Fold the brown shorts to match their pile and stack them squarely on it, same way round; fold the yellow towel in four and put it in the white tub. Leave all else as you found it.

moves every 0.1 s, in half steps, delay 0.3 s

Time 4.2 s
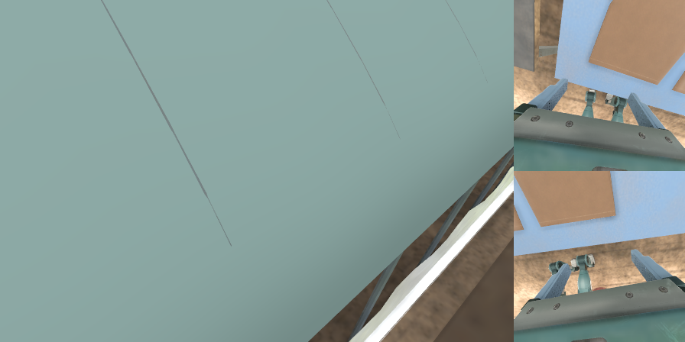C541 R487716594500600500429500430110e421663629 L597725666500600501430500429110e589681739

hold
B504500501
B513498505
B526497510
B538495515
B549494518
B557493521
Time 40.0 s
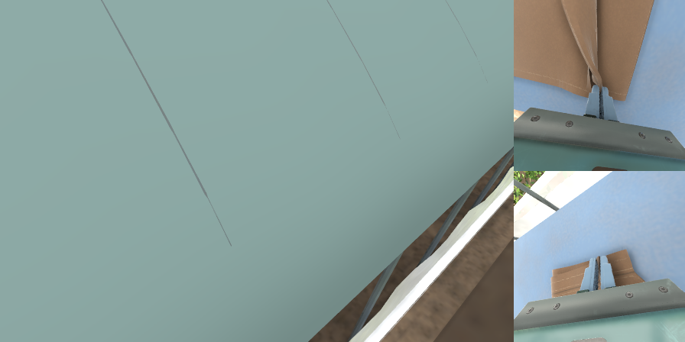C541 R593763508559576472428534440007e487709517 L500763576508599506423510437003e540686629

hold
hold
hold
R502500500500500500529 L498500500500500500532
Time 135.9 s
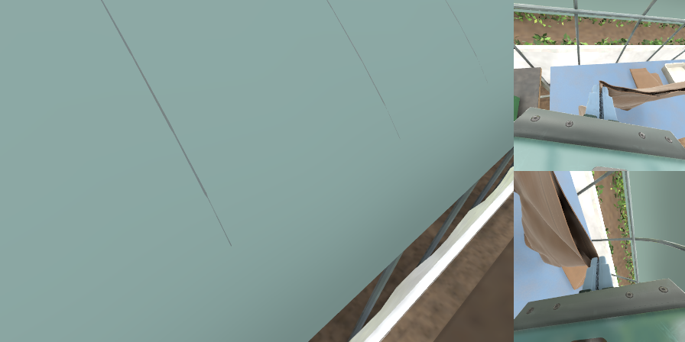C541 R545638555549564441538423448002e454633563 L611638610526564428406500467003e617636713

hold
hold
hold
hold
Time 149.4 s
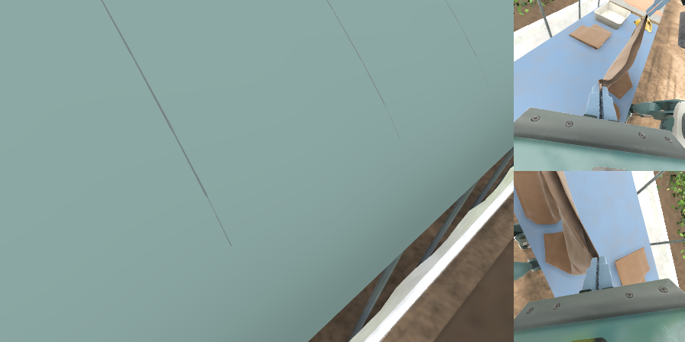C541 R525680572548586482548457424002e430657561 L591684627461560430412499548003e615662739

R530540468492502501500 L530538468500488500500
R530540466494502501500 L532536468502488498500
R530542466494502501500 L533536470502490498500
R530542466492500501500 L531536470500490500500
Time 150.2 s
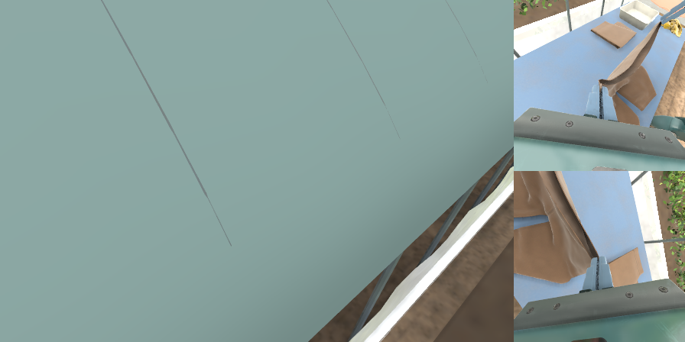C541 R538698557546584472547450428002e440663558 L604700613474561425405499533003e619665729

R512516486 L513514488500494500500e503496490
R505508493498500500500 L507506495
hold
hold
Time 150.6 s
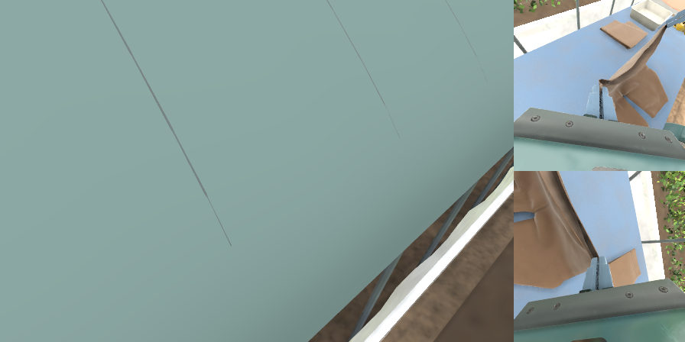C541 R543704552546583469547448429002e444665557 L609706609478562424404500528003e620666725

hold
hold
hold
R500498500
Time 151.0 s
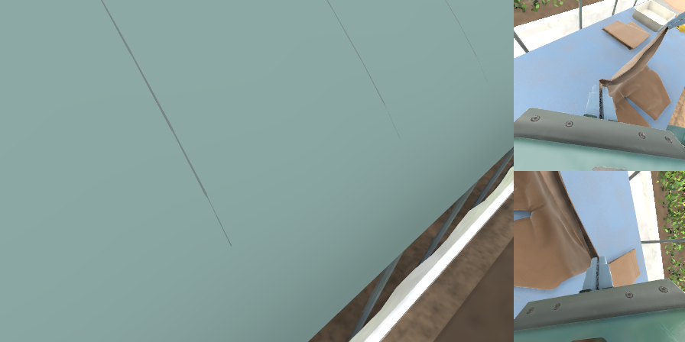C541 R543705552545583468547447429002e444665557 L609706608479562424404499526003e620666724

hold
R500498500
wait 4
R493490507502500500500 L495492507500502500500
R486478516504500500500 L488482514498504500500
R477462525506500499500 L479470523498508500500
R472454532508498499500 L473462529498510500500
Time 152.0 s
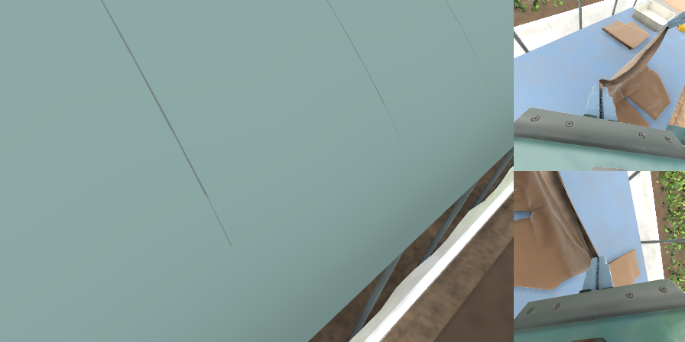C541 R543705552545583469547448429002e444665557 L609706608479562424404499527003e620666725

R470450536508498497500 L472458532500510500500
R468452536508498497500 L469460530500510500500
R468450536510498499500 L469460528498512500500
R470450534510498499500 L471460530498512500500
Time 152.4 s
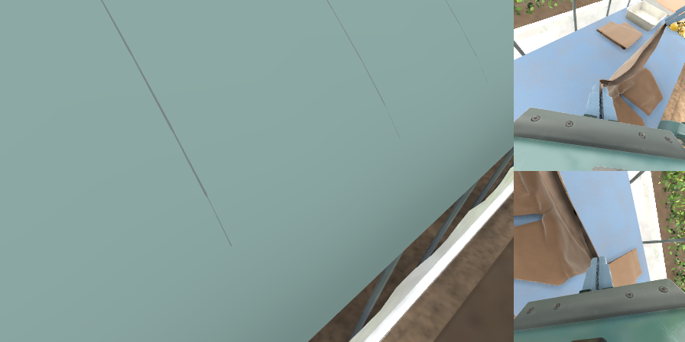C541 R538696558546584473547451427002e439662558 L604700614474561425405500532003e619664730

R470450534510498497500e475474511 L473460529498512500500
R470450536510498497500e477476511 L471462530498512502500
R470448534510498499500 L471462528498512502500
R470448534510498499500 L473462527500512500500
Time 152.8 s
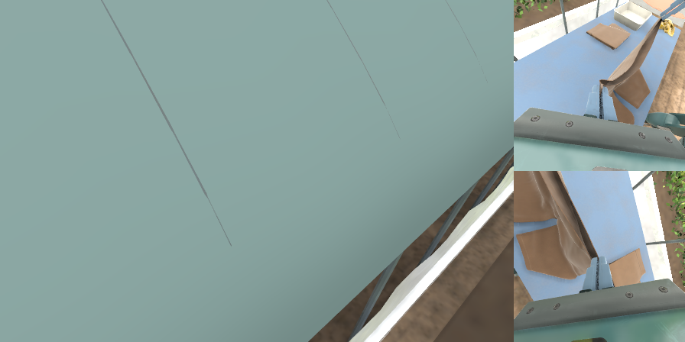C541 R531686565548585479547455424002e433657560 L598691620468560427408500540003e617663735

R472448532510498497500 L473464527500512500500
R472448534510498497500 L471464526498512502500
R470448534510498497500 L473464525498510502500
R470448532510498497500 L475464525500508500500
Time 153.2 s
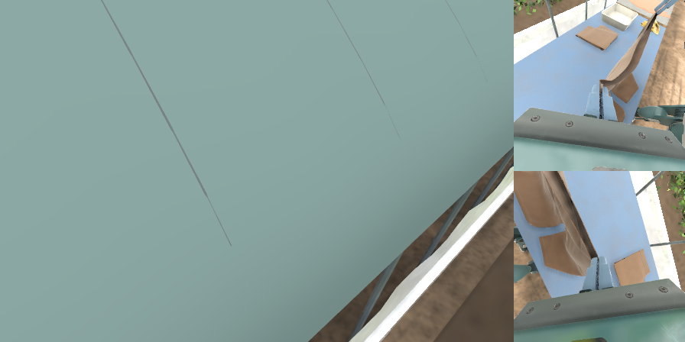C541 R525675572550586486547460422002e429654562 L592683626462560429412500548003e615662739

R472446532508498497500 L475466525500508500500
R474446531508498497500 L475466523498510500500
R472446534510498497500 L475468523498510500500
R472446532510498497500 L475468525500510500500
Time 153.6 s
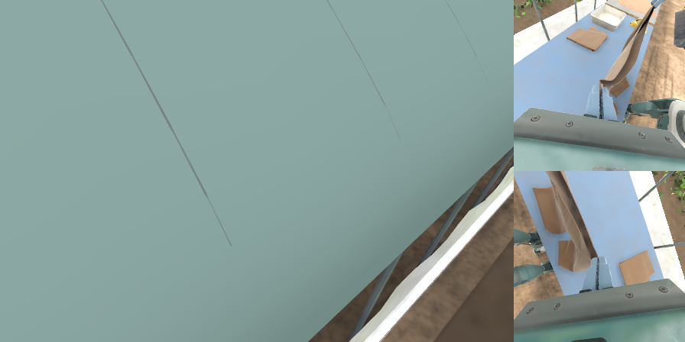C541 R518664579552585492548464420002e426651563 L586676631457559432415500553003e614661742

R472446532510496497500 L477468523500510502500
R474446531510496497500e491482507 L476468521500510502500
R477450529510498497500 L478472519500508500500
R479458523510498497500 L482476516498508500500
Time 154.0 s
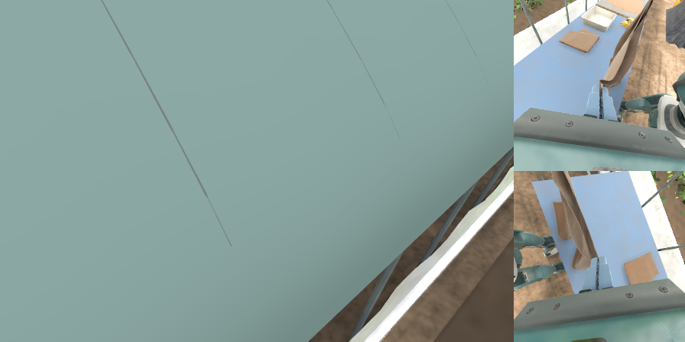C541 R512652586554584498548468418002e425648565 L581669636452558434419500559003e613660743

R484468518508498497500 L487484512
R489476511 L491488507500504500500
R495488507 L495494505
R498496502
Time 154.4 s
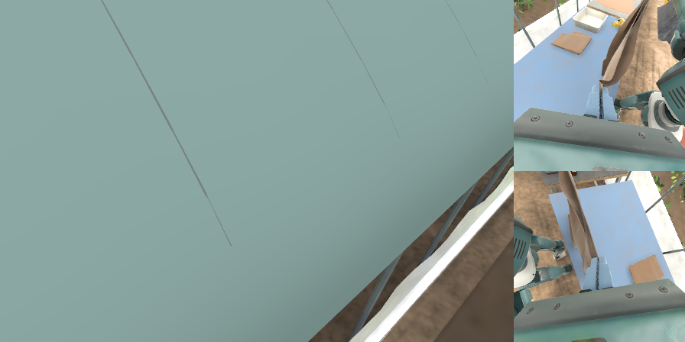C541 R508642592556583505549472417002e424645566 L577663640448557437423500564003e613660744

hold
hold
hold
hold
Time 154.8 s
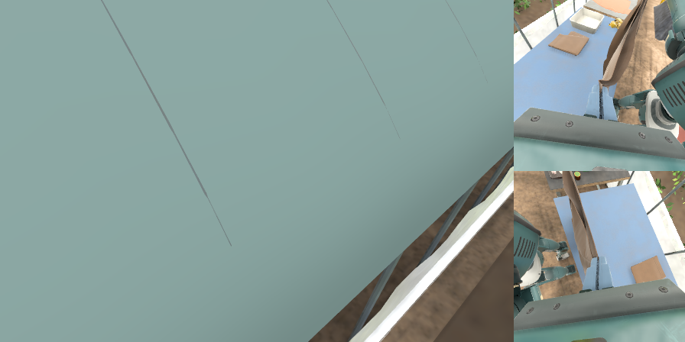C541 R507640593556582506549473417002e425644566 L576662641447558438424500565003e613659744

hold
hold
hold
hold
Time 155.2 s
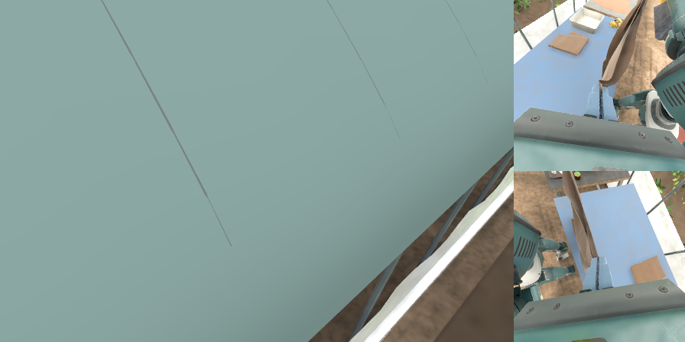C541 R507640593556582506549473417002e425644566 L576662641447558438424500565003e613659744

hold
hold
hold
hold
